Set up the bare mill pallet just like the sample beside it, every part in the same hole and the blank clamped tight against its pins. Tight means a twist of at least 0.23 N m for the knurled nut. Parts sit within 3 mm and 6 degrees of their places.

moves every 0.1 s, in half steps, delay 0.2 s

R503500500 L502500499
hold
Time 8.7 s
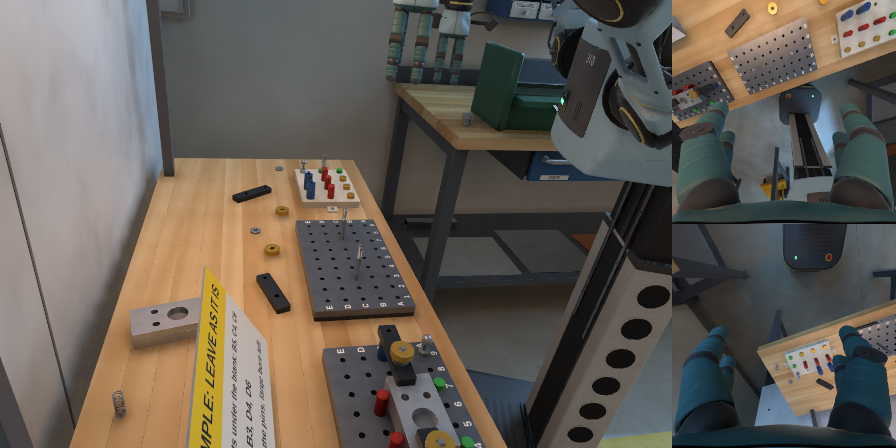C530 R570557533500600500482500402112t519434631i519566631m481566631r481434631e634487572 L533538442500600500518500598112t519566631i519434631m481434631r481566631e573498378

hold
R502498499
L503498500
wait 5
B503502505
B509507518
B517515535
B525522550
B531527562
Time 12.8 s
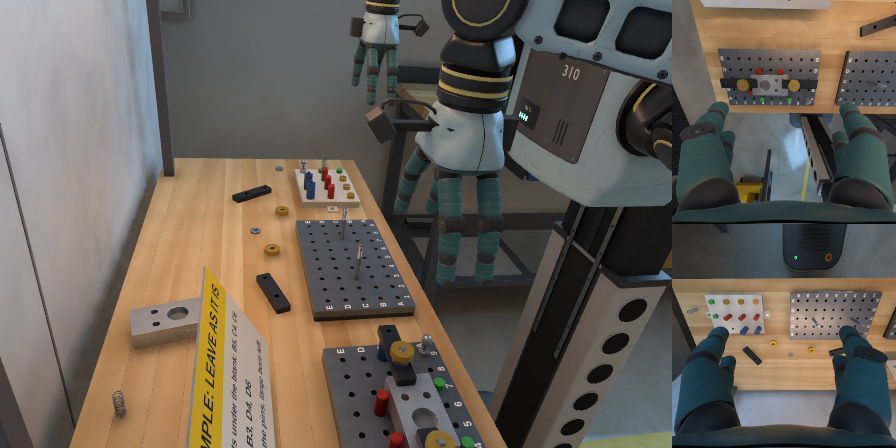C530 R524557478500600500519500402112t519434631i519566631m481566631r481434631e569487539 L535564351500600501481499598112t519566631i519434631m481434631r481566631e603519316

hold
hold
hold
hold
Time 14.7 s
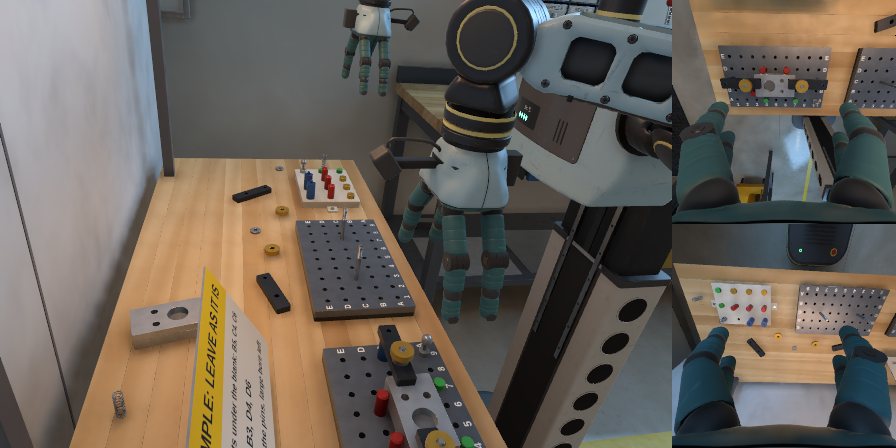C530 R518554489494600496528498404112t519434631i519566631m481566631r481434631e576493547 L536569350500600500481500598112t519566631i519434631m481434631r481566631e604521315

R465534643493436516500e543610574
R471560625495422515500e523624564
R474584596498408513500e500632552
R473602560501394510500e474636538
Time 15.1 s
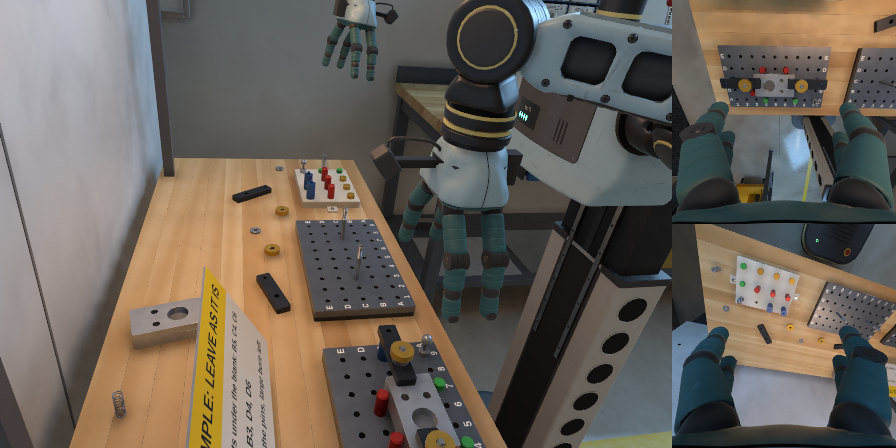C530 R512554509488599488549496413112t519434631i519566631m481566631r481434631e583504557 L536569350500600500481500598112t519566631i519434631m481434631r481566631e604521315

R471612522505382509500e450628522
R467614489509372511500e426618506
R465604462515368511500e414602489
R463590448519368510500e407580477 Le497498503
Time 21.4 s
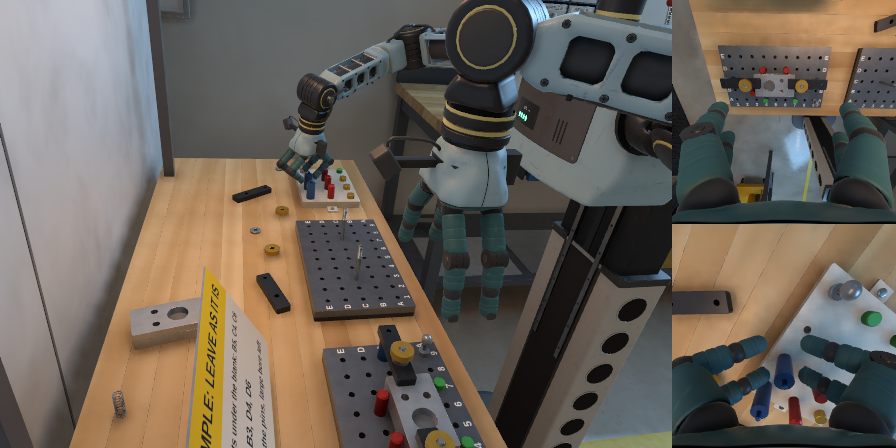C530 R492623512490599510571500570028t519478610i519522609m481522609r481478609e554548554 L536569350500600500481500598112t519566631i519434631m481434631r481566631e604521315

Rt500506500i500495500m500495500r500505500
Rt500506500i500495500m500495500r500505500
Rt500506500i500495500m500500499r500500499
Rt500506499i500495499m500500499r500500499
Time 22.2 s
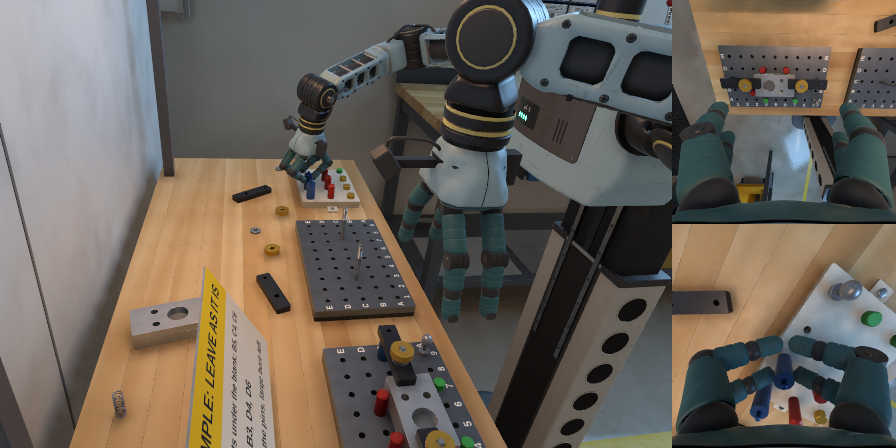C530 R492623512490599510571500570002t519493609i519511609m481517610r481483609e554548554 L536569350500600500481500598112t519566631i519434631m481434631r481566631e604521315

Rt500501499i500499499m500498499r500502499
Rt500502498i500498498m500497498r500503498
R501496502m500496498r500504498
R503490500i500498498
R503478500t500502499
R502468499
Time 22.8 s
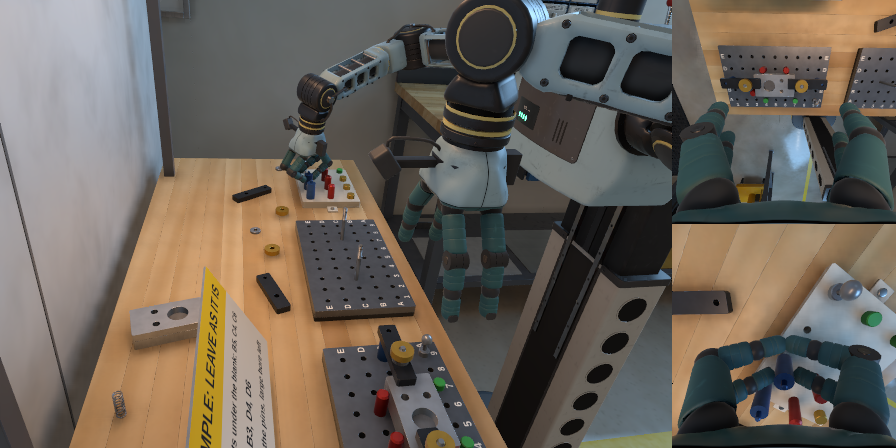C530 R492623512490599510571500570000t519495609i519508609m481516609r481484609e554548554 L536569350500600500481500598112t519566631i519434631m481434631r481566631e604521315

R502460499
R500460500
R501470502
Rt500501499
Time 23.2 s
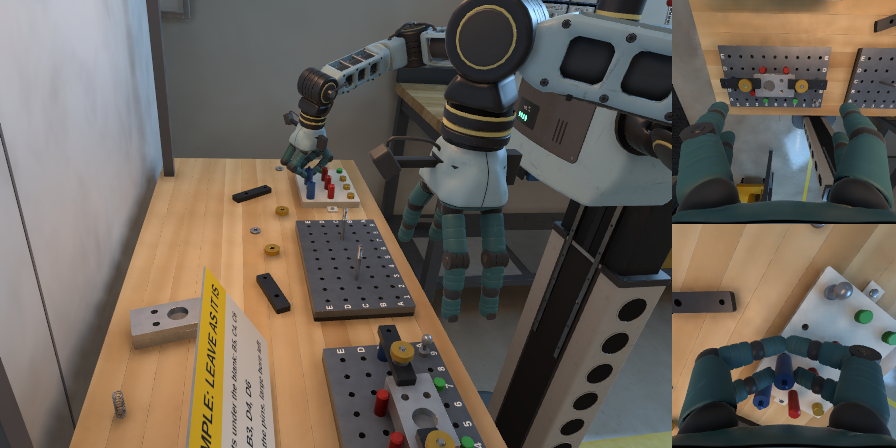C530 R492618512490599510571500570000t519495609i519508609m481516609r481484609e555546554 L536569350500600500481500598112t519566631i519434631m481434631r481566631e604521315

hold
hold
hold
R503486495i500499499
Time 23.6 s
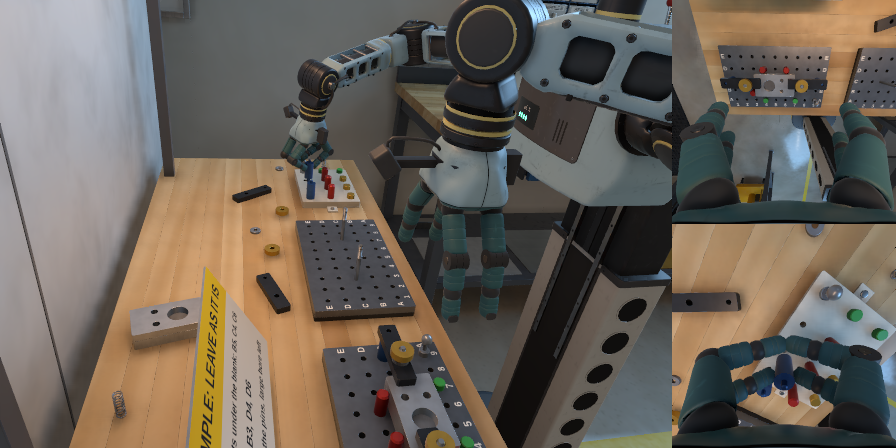C530 R492616512490599510571500570000t519495609i519508609m481516609r481484609e555546555 L536569350500600500481500598112t519566631i519434631m481434631r481566631e604521315

R507472486
R516444463
R528424434t500501499e480482489
R542422395
R556434365
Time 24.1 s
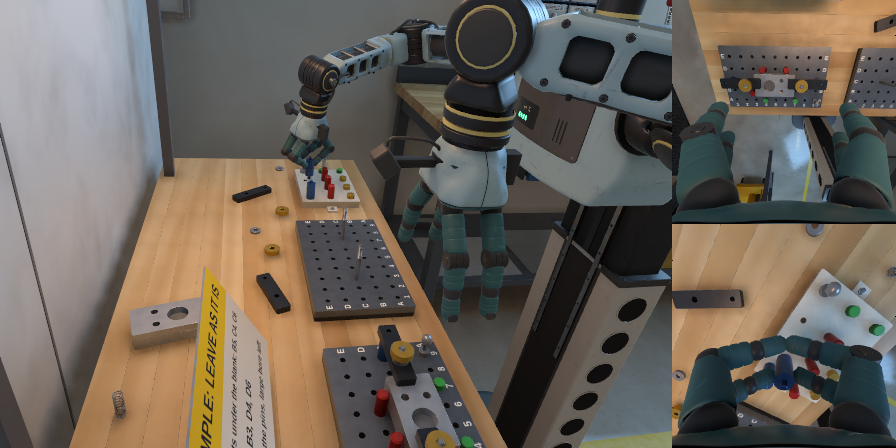C530 R493611509490599510571501570000t519495609i519508609m481516609r481484609e554545554 L536568350500600500481500598112t519566631i519434631m481434631r481566631e604521315

R564462345
R566488341
R561522353
R552548376
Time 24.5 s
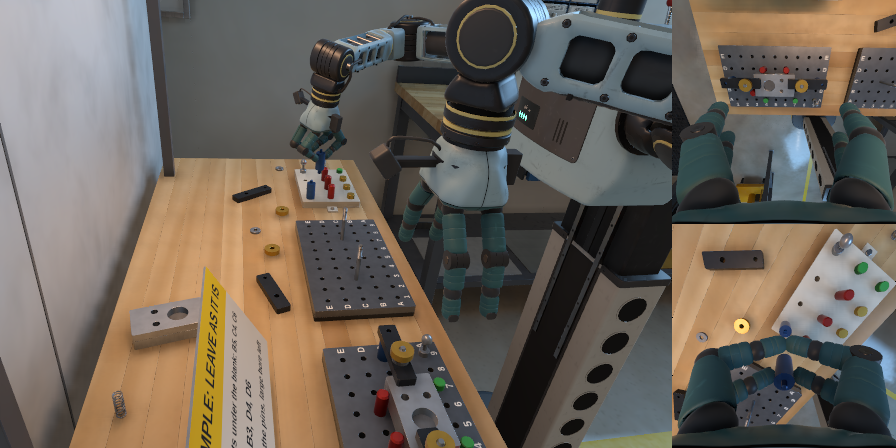C530 R499602492490599510571500570000t519495609i519508609m481516609r481484609e548544550 L536568350500600500481500598112t519566631i519434631m481434631r481566631e604521315

R538570415
R525580449
R515572477
R506556492
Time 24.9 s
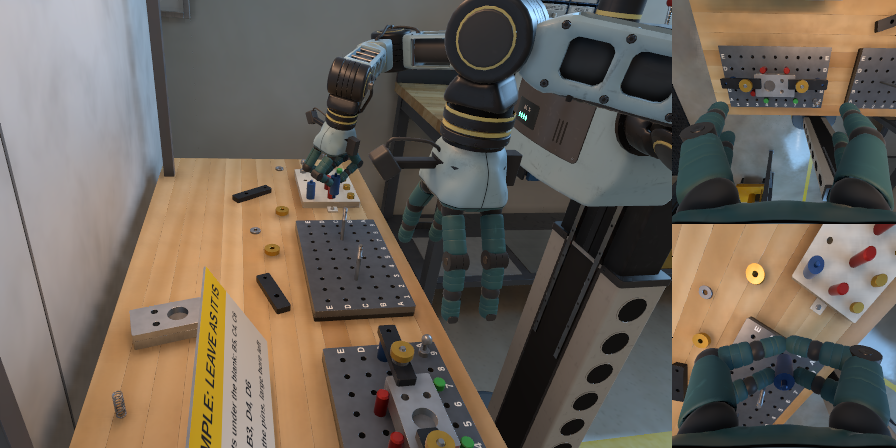C530 R508609470490599511571500570000t519495609i519508609m481516609r481484609e537551536 L536569350500600500481500598112t519566631i519434631m481434631r481566631e604521315

R504532499
R503516500
hold
hold
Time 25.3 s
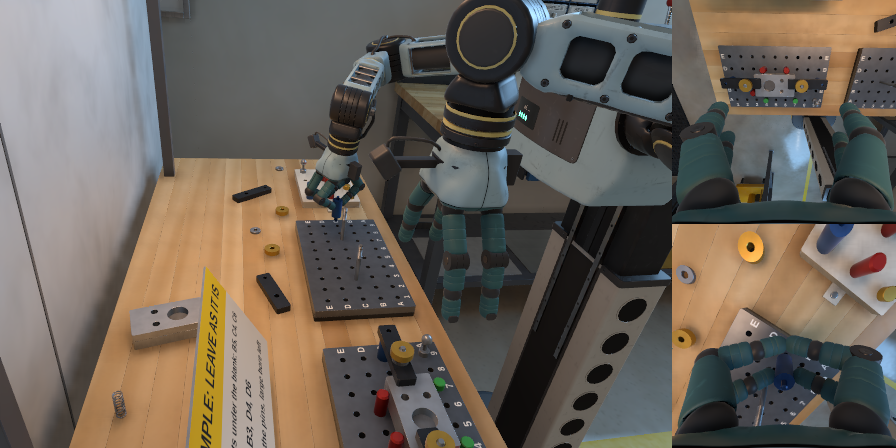C530 R509617468490599510571500570000t519495609i519508609m481516609r481484609e537554535 L536569350500600500481500598112t519566631i519434631m481434631r481566631e604521315

hold
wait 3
R503502500
R504504499e497494500
R506506498
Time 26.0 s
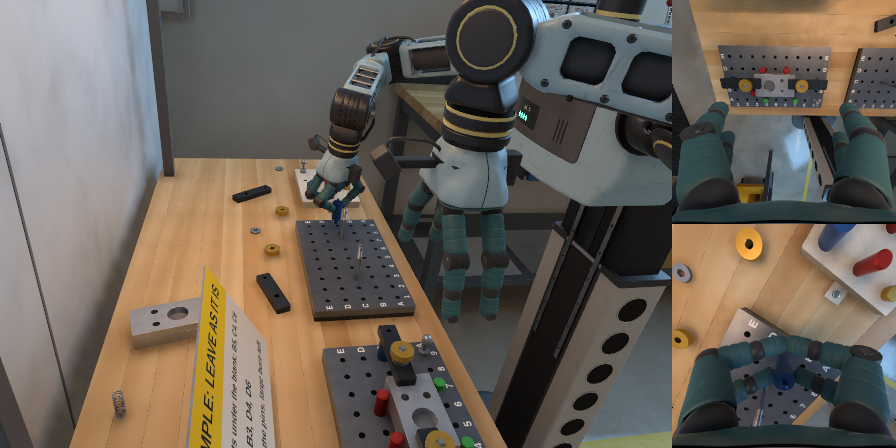C530 R509618468490599510571500570000t519495609i519508609m481516609r481484609e537554535 L536569350500600500481500598112t519566631i519434631m481434631r481566631e604521315

R506506498
R506506498
R504506499
R503506500
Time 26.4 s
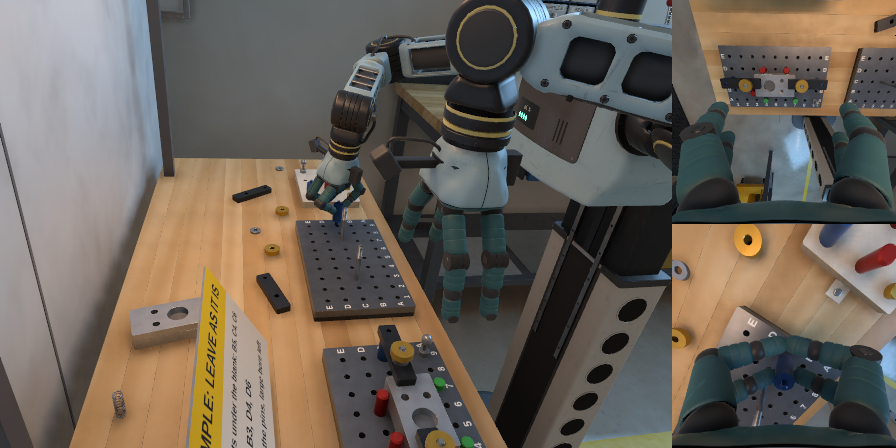C530 R509619468490599510571500570000t519495609i519508609m481516609r481484609e537553535 L536569350500600500481500598112t519566631i519434631m481434631r481566631e604521315

R503506503
hold
hold
R501500502
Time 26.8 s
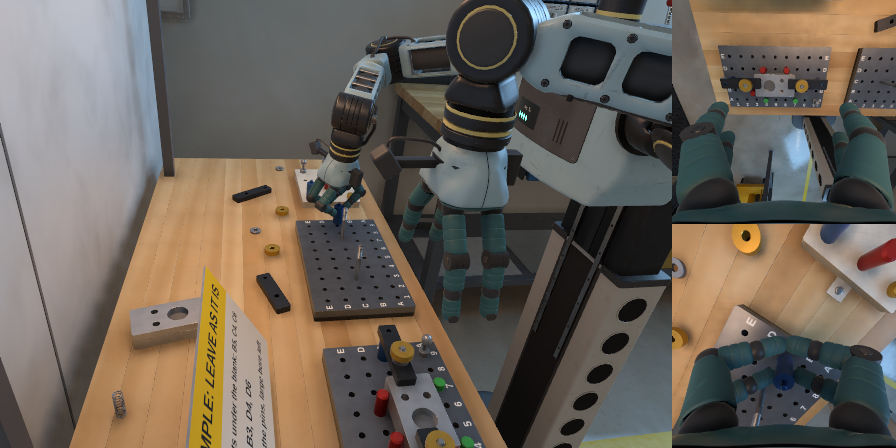C530 R510620468490599510571500570000t519495609i519508609m481516609r481484609e537554535 L536569350500600500481500598112t519566631i519434631m481434631r481566631e604521315

hold
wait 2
R501504502
R501506502
R501508502
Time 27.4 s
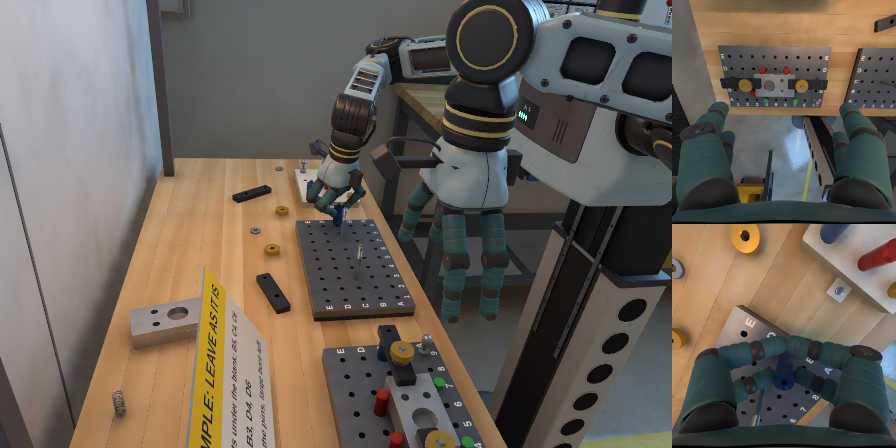C530 R510620468490599510571500570000t519495609i519508609m481516609r481484609e537554535 L536569350500600500481500598112t519566631i519434631m481434631r481566631e604521315

R503508500
R503506500t500496500i500502499m500499499r500501499
R503504500t500489501i500508500m500502500r500498500
R501502502t500486500i500512500m500504500r500496500
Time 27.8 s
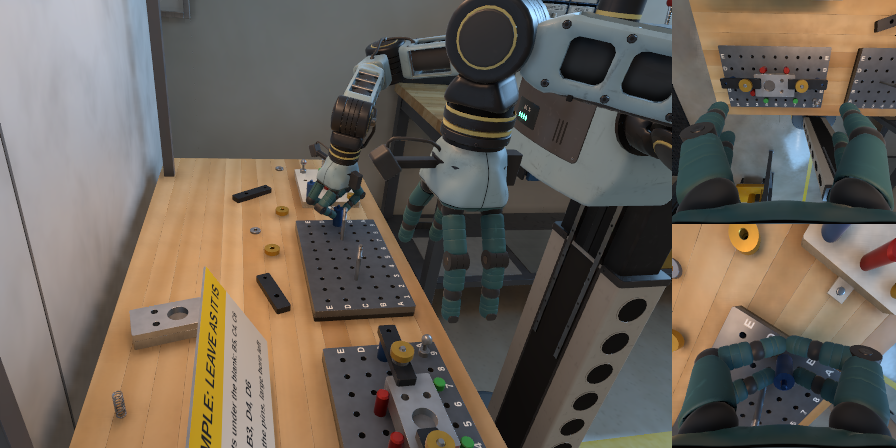C530 R510621468490599510571500570000t519495609i519509609m481516609r481484609e537554535 L536569350500600500481500598112t519566631i519434631m481434631r481566631e604521315

Rt500488500m500504500r500496500
hold
hold
hold
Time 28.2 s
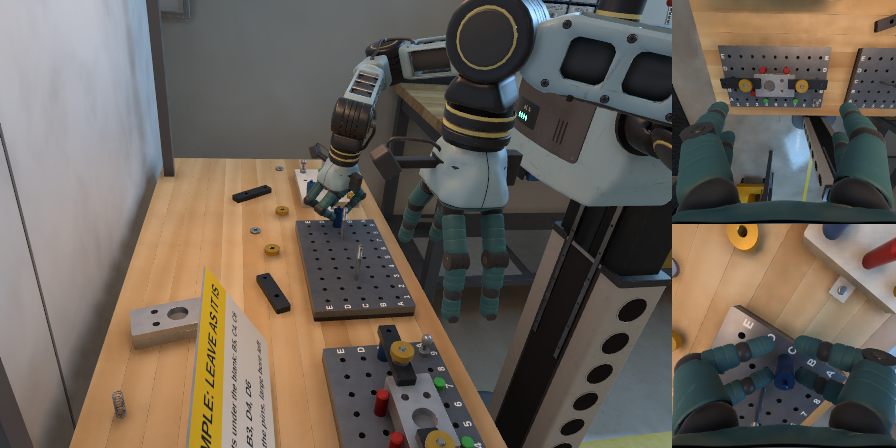C530 R510622468490599510571500570022t519481609i519519609m481520609r481480609e537555535 L536569350500600500481500598112t519566631i519434631m481434631r481566631e604521315

hold
R501490502
R501478502
R501456502
R505440506499500498500i500499500m500499500r500501500
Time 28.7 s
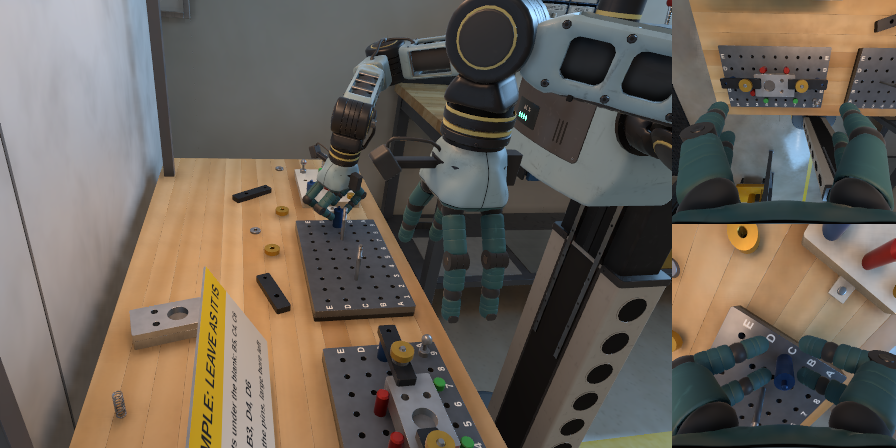C530 R510621468490599510571500570025t519479609i519521609m481521609r481479609e537555535 L536569350500600500481500598112t519566631i519434631m481434631r481566631e604521315

R512438524496500495500t500502499i500497499m500496498r500504498
R525446544492500491500t500501500i500499500m500499500r500501500
R539466580485500486500
R553484608480500480500
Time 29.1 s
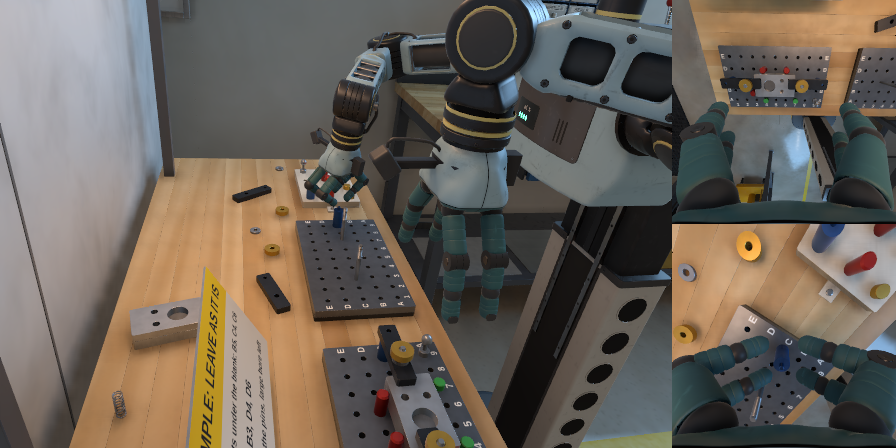C530 R510613469491599509571500570023t519480609i519519609m481519609r481481609e537552537 L536569350500600500481500598112t519566631i519434631m481434631r481566631e604521315

R561508624476500476500
R563526625476500476500
R554544606480500477500
R542556583486500483500
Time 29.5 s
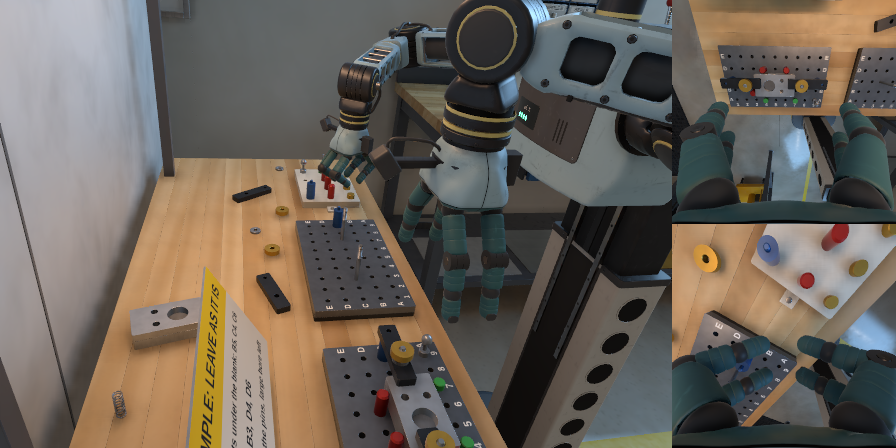C530 R519612487502600497571501570023t519480609i519519609m481519609r481481609e555546555 L536568350500600500481500598112t519566631i519434631m481434631r481566631e604521315

R527552550
R515542527
R508526512
hold
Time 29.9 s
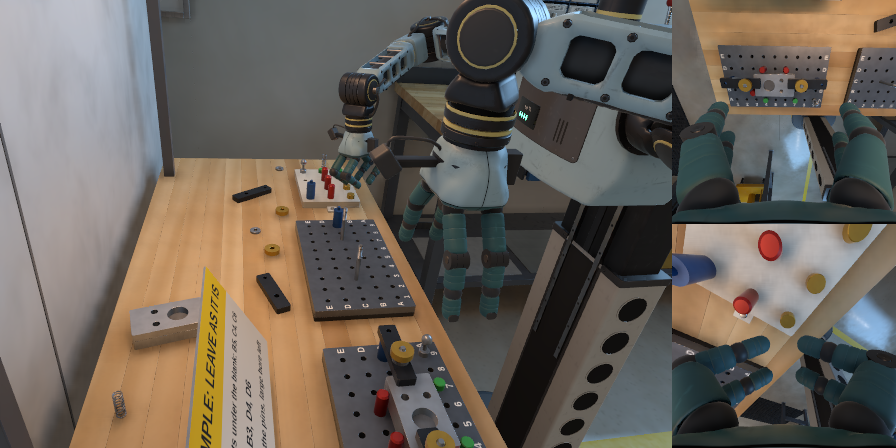C530 R525620497509599490571500570023t519480609i519519609m481519609r481481609e565544560 L536569350500600500481500598112t519566631i519434631m481434631r481566631e604521315

hold
hold
hold
hold
hold
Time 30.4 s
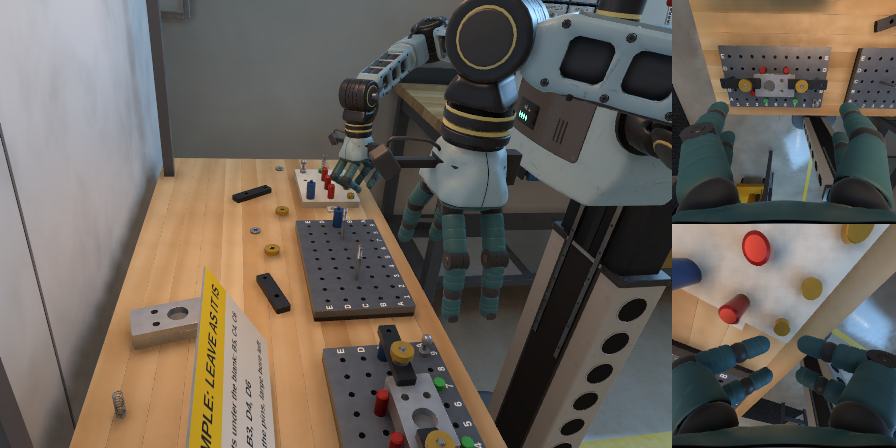C530 R525621498510599490571500570023t519480609i519519609m481519609r481481609e565544560 L536569350500600500481500598112t519566631i519434631m481434631r481566631e604521315

hold
R502504496
R502510496
R502520496
R502526496
R502526499
R502520499
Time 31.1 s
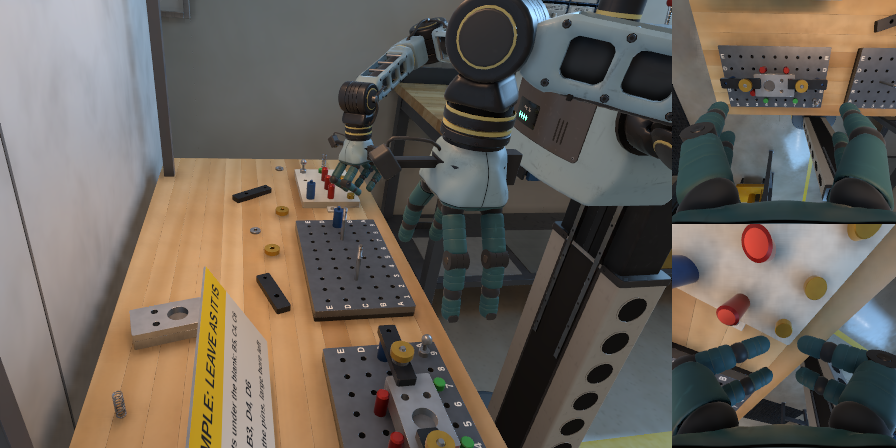C530 R525623497510599490571500570023t519480609i519519609m481519609r481481609e564545560 L536569350500600500481500598112t519566631i519434631m481434631r481566631e604521315

R503512500
R503506500
hold
Rt500505500i500495500m500495500r500505500
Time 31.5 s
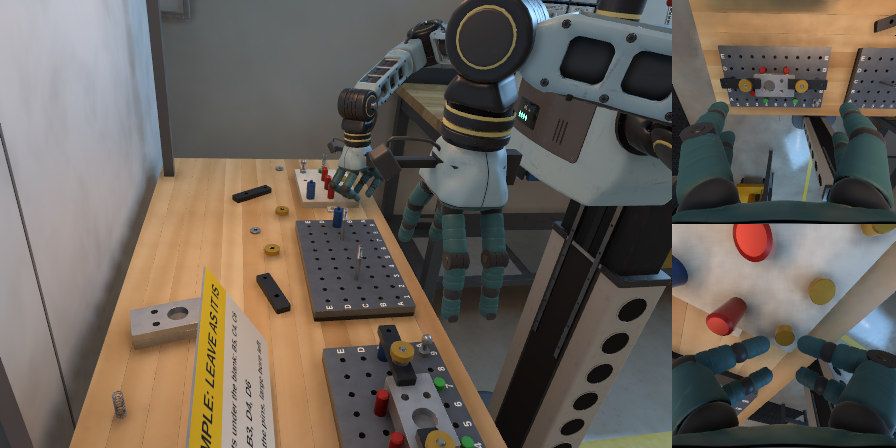C530 R525627497510599490571500570023t519480609i519519609m481519609r481481609e563546559 L536569350500600500481500598112t519566631i519434631m481434631r481566631e604521315

hold
Rt500505500m500495500r500505500
Rt500505500i500495500m500495500r500505500
Rt500505500i500495500m500495500r500505500
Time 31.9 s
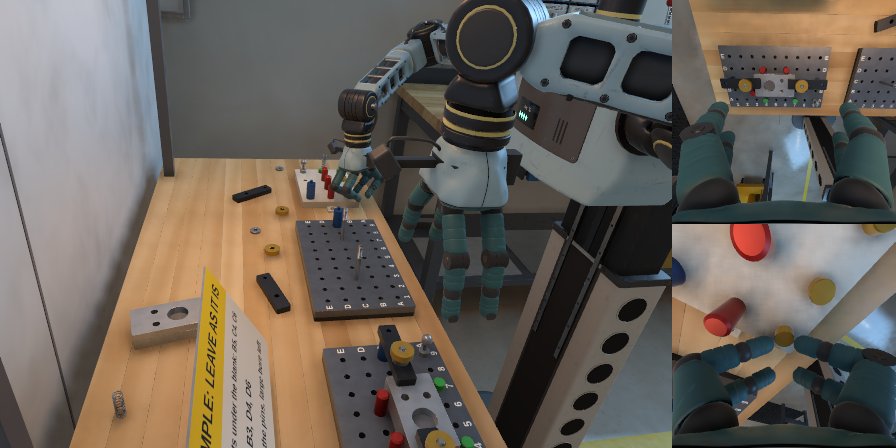C530 R525627497510599490571500570015t519484609i519516609m481516609r481484609e563546559 L536569350500600500481500598112t519566631i519434631m481434631r481566631e604521315

Rt500505500i500495500m500495500r500505500
Rt500499500i500501500m500495500r500505500
Rm500495500r500505500
Rm500495500r500505500
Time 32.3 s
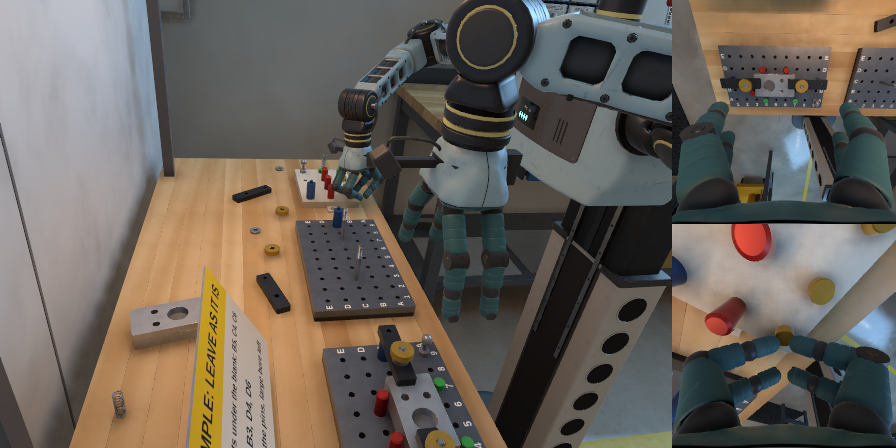C530 R525626497509599490571500570008t519489609i519512609m481510609r481490609e564546559 L536569350500600500481500598112t519566631i519434631m481434631r481566631e604521315

Rt500502499i500498499m500499499r500501499
Rt500504498i500495498m500498497r500502497
hold
hold
Rt500503499i500495498m500498498r500502498
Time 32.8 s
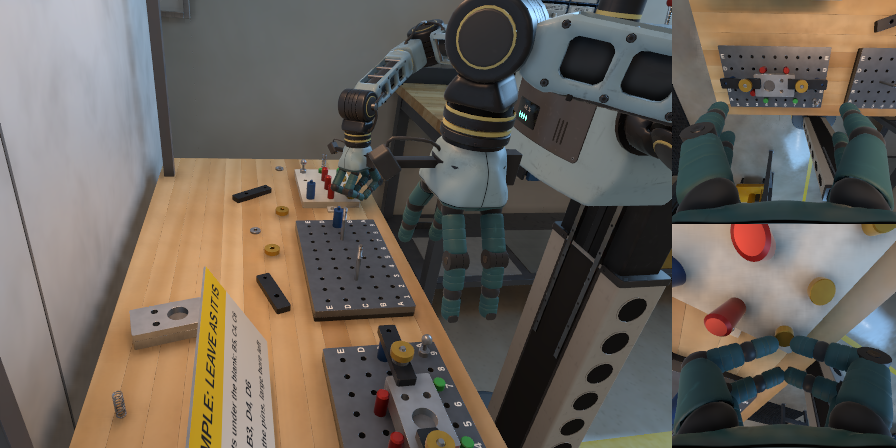C530 R525627497510599490571500570008t519488608i519513608m481507609r481493609e563546559 L536569350500600500481500598112t519566631i519434631m481434631r481566631e604521315

Ri500495497m500497498r500503498
R501498502t500504498i500494497
Ri500493496m500496497r500504497
R501496502
hold
R502496499
R502494499
R502492499
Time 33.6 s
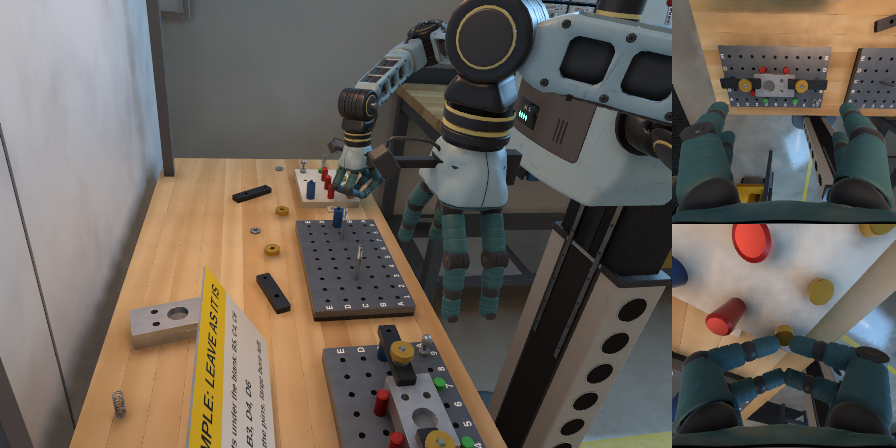C530 R525626497510599490571500570007t519489609i519512609m481506607r481494607e564546559 L536569350500600500481500598112t519566631i519434631m481434631r481566631e604521315

R503488500
R503480500
R503472500
R501464502
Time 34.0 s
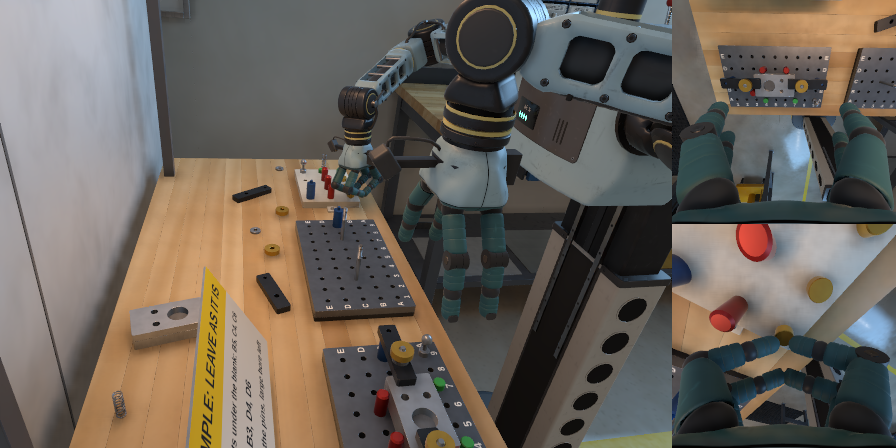C530 R525625497510599490571500570007t519489609i519512609m481506607r481494607e564545559 L536569350500600500481500598112t519566631i519434631m481434631r481566631e604521315

R501464502
R501472502
hold
hold
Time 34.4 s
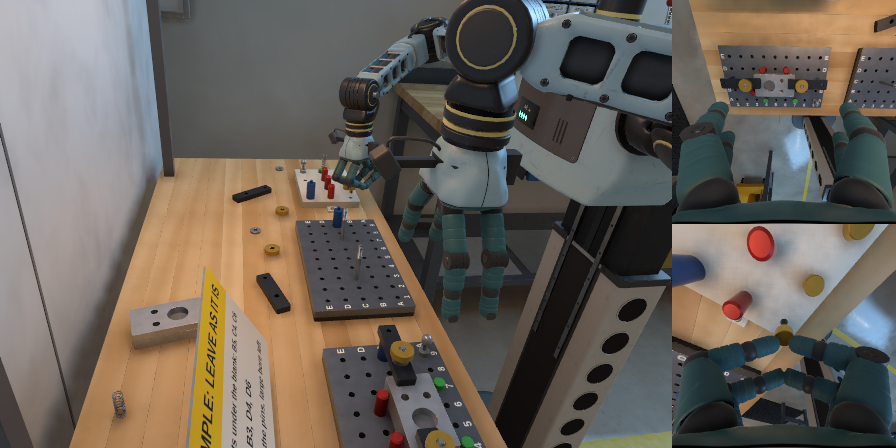C530 R525619497509599490571500570007t519489609i519512609m481506607r481494607e565544560 L536569350500600500481500598112t519566631i519434631m481434631r481566631e604521315

hold
hold
R501488486
R500474469
R496450434500498500500
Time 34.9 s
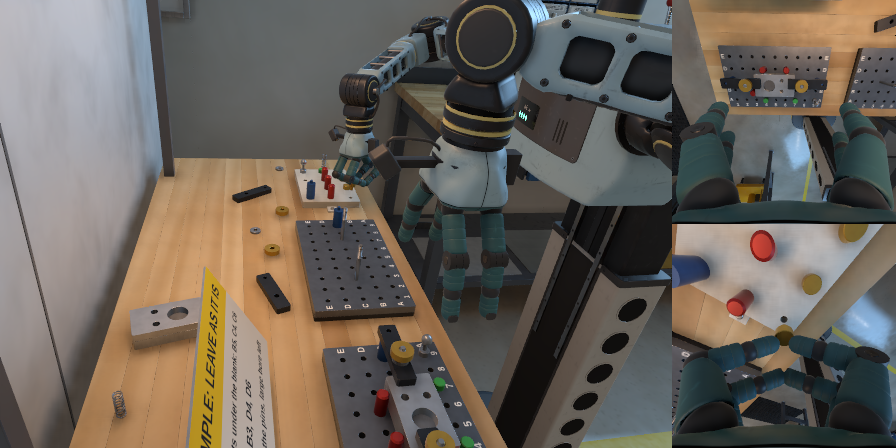C530 R525619497510599490571500570007t519489609i519512609m481506607r481494607e565543560 L536569350500600500481500598112t519566631i519434631m481434631r481566631e604521315

R495428405500496500500e431512462
R491412370500494500500e401512440
R491410352500494500500
R491424339500492500500
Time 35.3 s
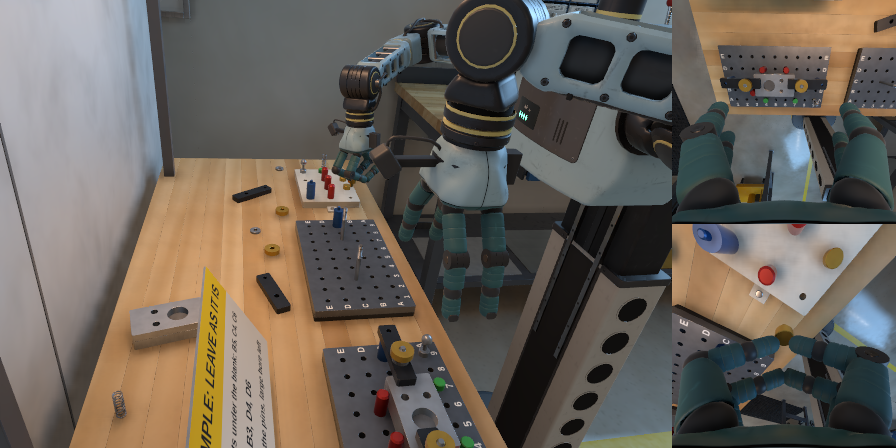C530 R524611487510599490570500571007t519489609i519512609m481506607r481494607e560545558 L536568350500600500481500598112t519566631i519434631m481434631r481566631e604521315

R491446336499492498500
R491470336499492498500
R493490345
R494514368498494501500
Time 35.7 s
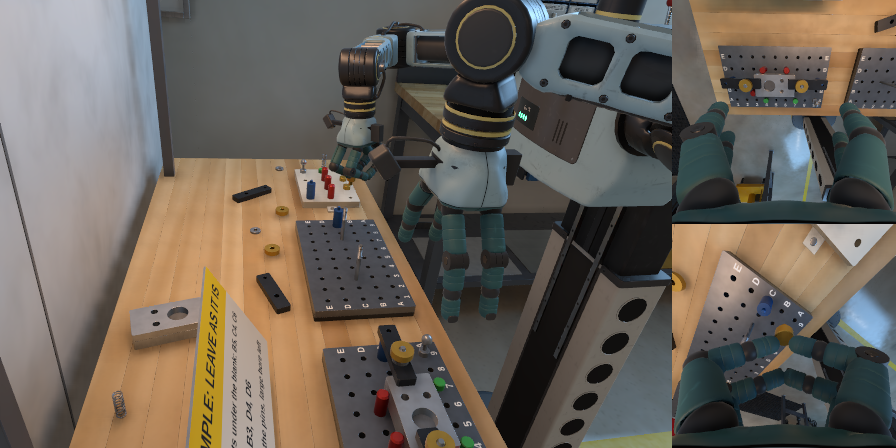C530 R522599459511599491567499574007t519489609i519512609m481506607r481494607e537548537 L536569350500600500481500598112t519566631i519434631m481434631r481566631e604521315

R495538396
R498562433
R500582466
R501590489
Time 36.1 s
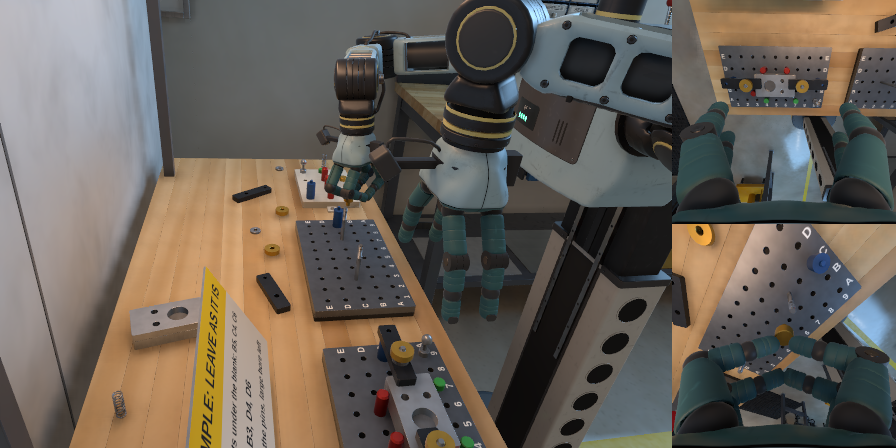C530 R521603440511599492565499576007t519489609i519512609m481506607r481494607e529551520 L536569350500600500481500598112t519566631i519434631m481434631r481566631e604521315

R500588500
R500572503
R503552503
R503530503
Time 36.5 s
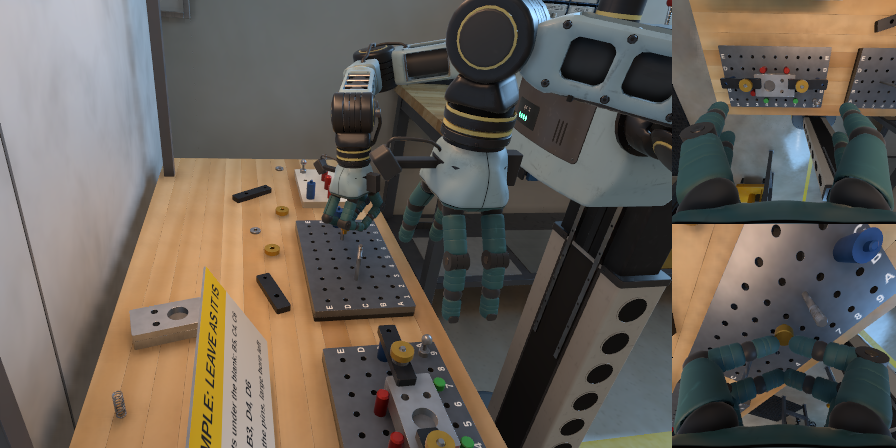C530 R520617438511599492565499576007t519489609i519512609m481506607r481494607e529557518 L536569350500600500481500598112t519566631i519434631m481434631r481566631e604521315

hold
hold
hold
hold
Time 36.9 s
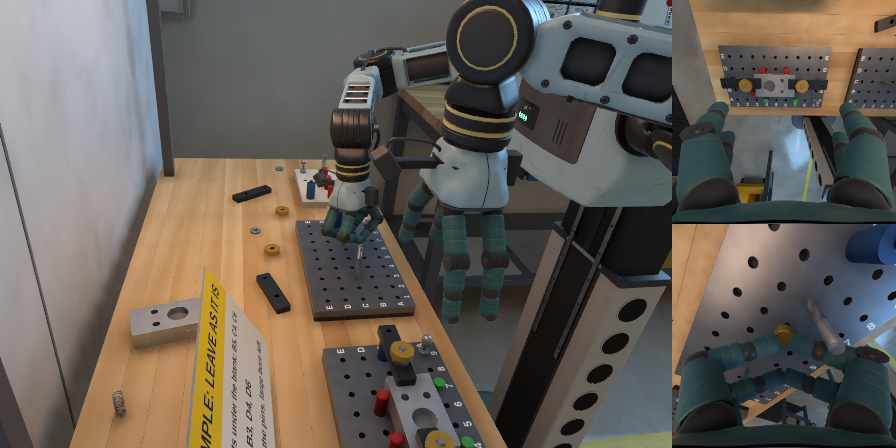C530 R521620439511599491565500576007t519489609i519512609m481506607r481494607e530558518 L536569350500600500481500598112t519566631i519434631m481434631r481566631e604521315

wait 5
R504502502
R505506503
R507508502
R506508500
R507508499
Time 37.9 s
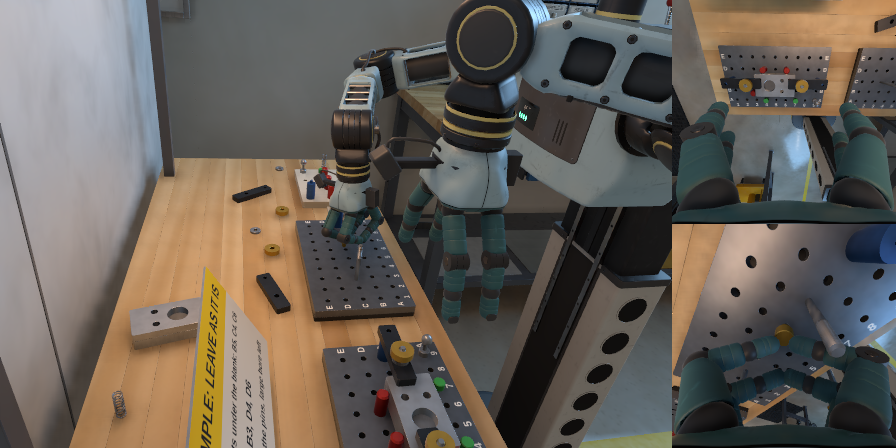C530 R521621439511599491565500576007t519489609i519512609m481506607r481494607e530559518 L536569350500600500481500598112t519566631i519434631m481434631r481566631e604521315

R504508499
hold
R501506502
hold
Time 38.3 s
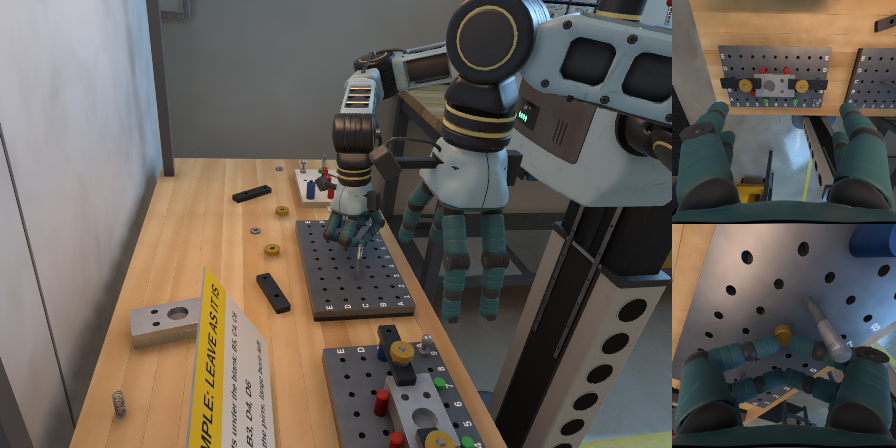C530 R522622438511599491565500576007t519489609i519512609m481506607r481494607e530559518 L536569350500600500481500598112t519566631i519434631m481434631r481566631e604521315

hold
hold
hold
hold
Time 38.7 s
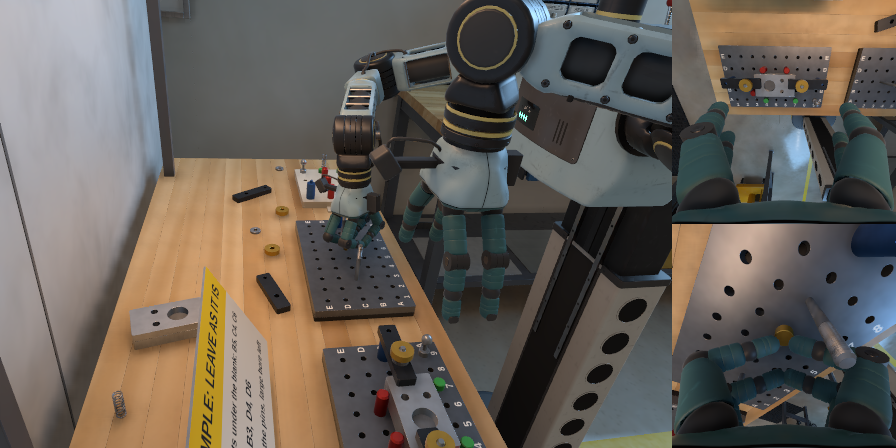C530 R522623438511599491565500576007t519489609i519512609m481506607r481494607e530560518 L536569350500600500481500598112t519566631i519434631m481434631r481566631e604521315

hold
hold
R501500504
hold
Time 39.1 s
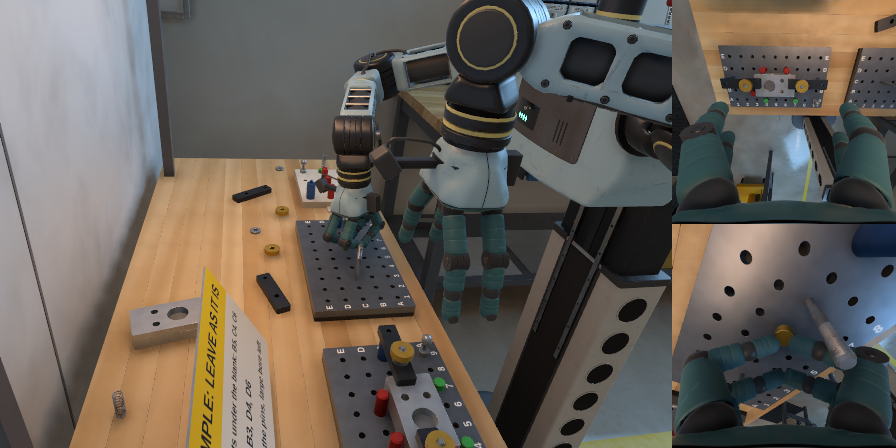C530 R522623438511599491565500576007t519489609i519512609m481506607r481494607e530560518 L536569350500600500481500598112t519566631i519434631m481434631r481566631e604521315

hold
hold
R501502502
R501506502
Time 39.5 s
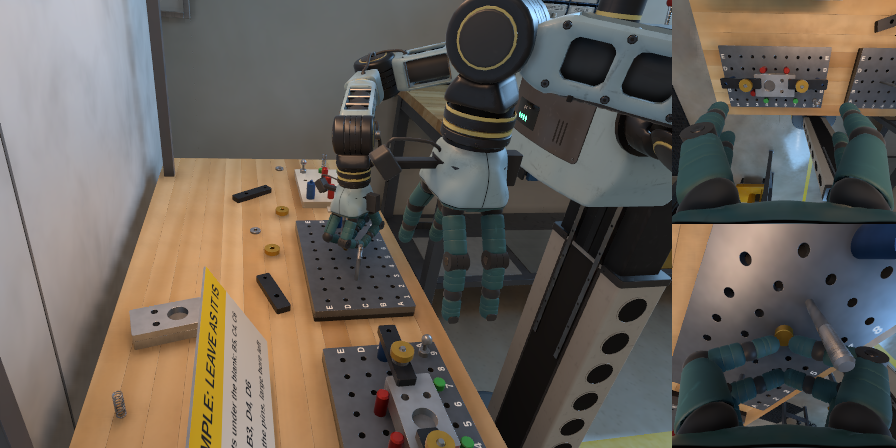C530 R521623439511599491565500576007t519489609i519512609m481506607r481494607e530560518 L536569350500600500481500598112t519566631i519434631m481434631r481566631e604521315

R501508502
R501508502t500503498i500495496m500497498r500503498
R501506502t500501500i500498499m500499500r500501500
R501506502t500499500i500501500m500501500r500499500
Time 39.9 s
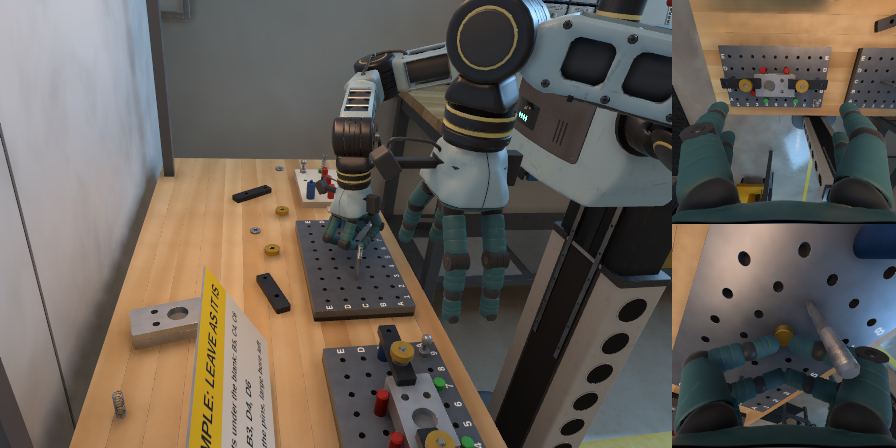C530 R521624439511599491565500576007t519489609i519512609m481506607r481494607e531560518 L536569350500600500481500598112t519566631i519434631m481434631r481566631e604521315

Rt500497500i500503500m500503500r500497500
Rt500494500i500506500m500505500r500495500
Ri500506500m500509501r500491501
Ri500503500m500508501r500492501
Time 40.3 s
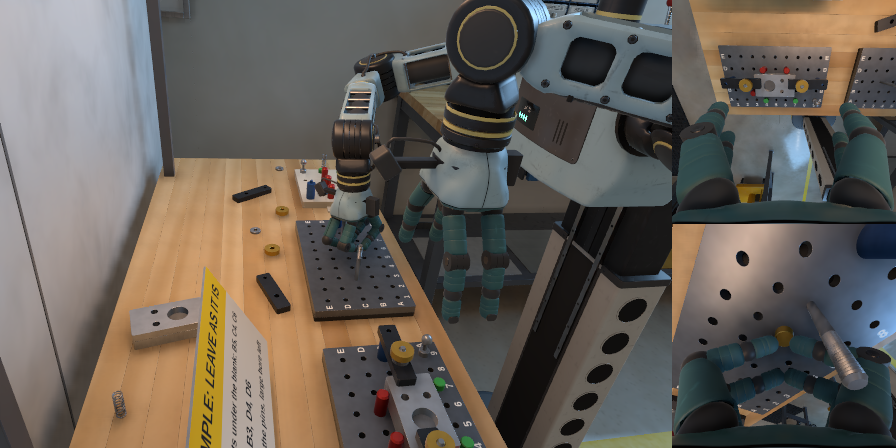C530 R521625438511599491565500576013t519486609i519514609m481509607r481491607e531560518 L536569350500600500481500598112t519566631i519434631m481434631r481566631e604521315

Rm500506501r500494501
hold
R501496502
R501486502e496488501
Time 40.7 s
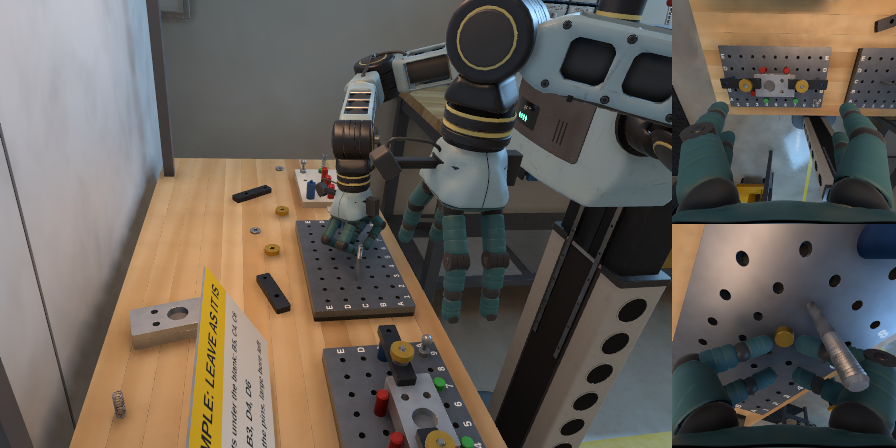C530 R521625438511599491565500576019t519482609i519518609m481516609r481484609e531560518 L536569350500600500481500598112t519566631i519434631m481434631r481566631e604521315

R503472503t500498500i500502500m500503500r500497500
R503444503
R501420504
R502400517501508502500
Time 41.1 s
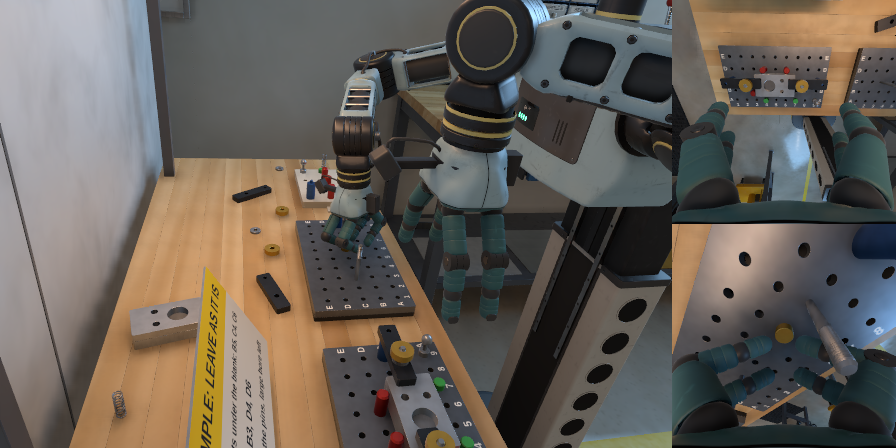C530 R521622439510599491565500576022t519481609i519519609m481519609r481481609e530558518 L536569350500600500481500598112t519566631i519434631m481434631r481566631e604521315

R503396537501518502500
R501410575505538503500
R500430611507556505500
R500458645511574507500
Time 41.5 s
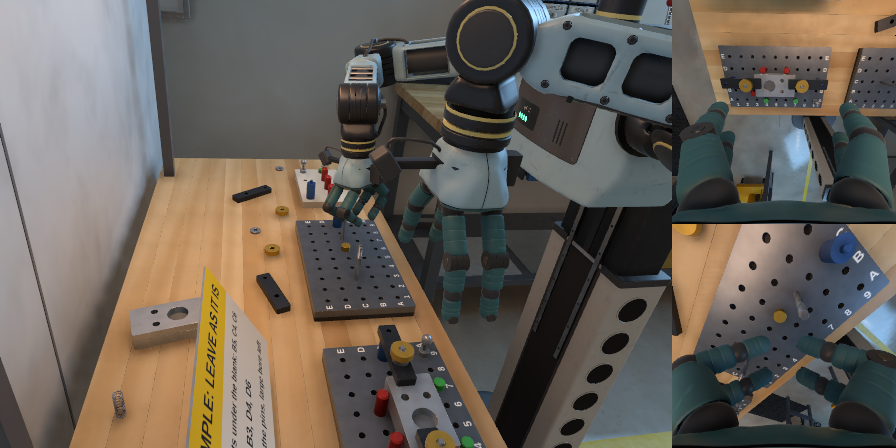C530 R521607443508599491571501571023t519480609i519520609m481520609r481480609e530552524 L536569350500600500481500598112t519566631i519434631m481434631r481566631e604521315

R502478665514586507500
R502492675517592504500
R502498677517594501500
R501500679517596501500
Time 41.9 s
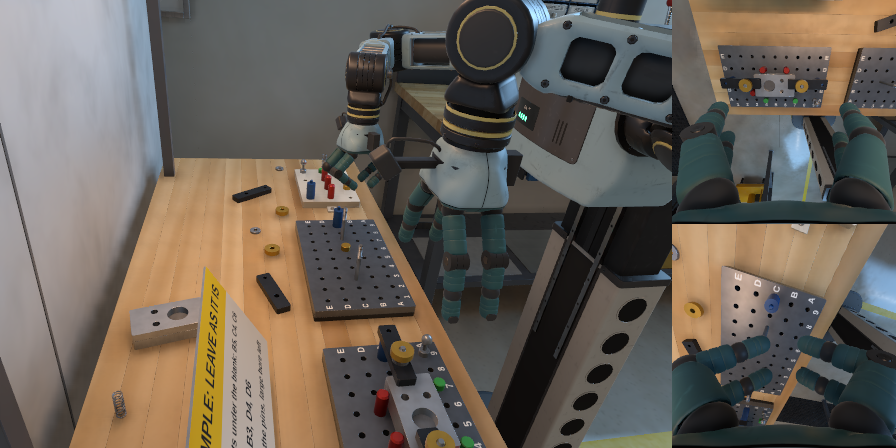C530 R521601466501600494593501536023t519480609i519520609m481520609r481480609e542547543 L536569350500600500481500598112t519566631i519434631m481434631r481566631e604521315

R502502680517596498500
R500510682519596497500
R500522682517596496500
R499546677518594493500
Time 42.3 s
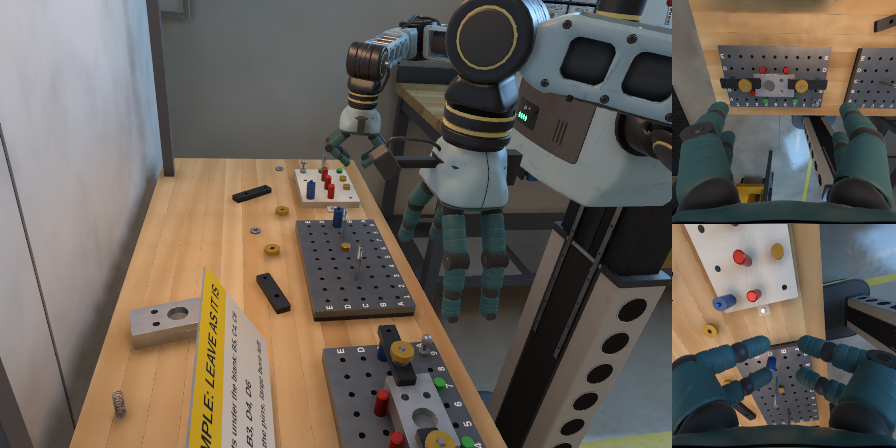C530 R521602493500600502599500486023t519480609i519520609m481520609r481480609e560542558 L536569350500600500481500598112t519566631i519434631m481434631r481566631e604521315

R500568669516590491500
R500586645515576493500
R503590614512558495500
R503576574509538498500
